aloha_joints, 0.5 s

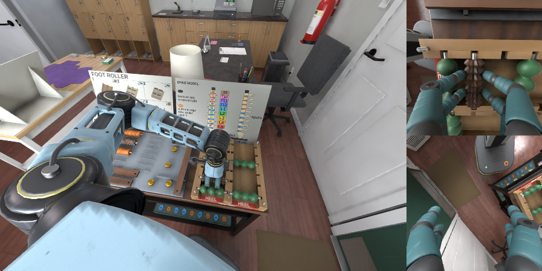R joints 122 84 -91 132 113 -110 -29, 316 -302 315, 0 0 -100, 16 99 0, 112, tips 19 -66 131, 19 66 131, -19 66 131, -19 -66 131. L joints 74 51 -98 125 -110 80 100, 353 149 52, -1 0 -100, 91 41 0, 28, tips 19 22 130, 19 -22 131, -19 -23 131, -19 22 131. Torso joints 665. Base. Head 33 49. Camera 118 42 603, 55 36 -75, 55 -84 0
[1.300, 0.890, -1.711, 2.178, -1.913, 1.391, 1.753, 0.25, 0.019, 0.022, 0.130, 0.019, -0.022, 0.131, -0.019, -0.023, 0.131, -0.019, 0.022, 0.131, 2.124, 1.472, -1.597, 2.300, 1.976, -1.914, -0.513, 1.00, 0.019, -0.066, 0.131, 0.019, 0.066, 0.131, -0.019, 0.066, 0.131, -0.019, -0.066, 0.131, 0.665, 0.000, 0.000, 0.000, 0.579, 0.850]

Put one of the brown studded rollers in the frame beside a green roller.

[1.295, 0.890, -1.714, 2.177, -1.920, 1.386, 1.754, 0.12, 0.019, 0.013, 0.128, 0.020, -0.007, 0.125, -0.018, -0.007, 0.127, -0.018, 0.005, 0.125, 2.124, 1.472, -1.597, 2.300, 1.976, -1.914, -0.513, 1.00, 0.019, -0.066, 0.131, 0.019, 0.066, 0.131, -0.019, 0.066, 0.131, -0.019, -0.066, 0.131, 0.666, 0.000, 0.000, 0.000, 0.579, 0.850]
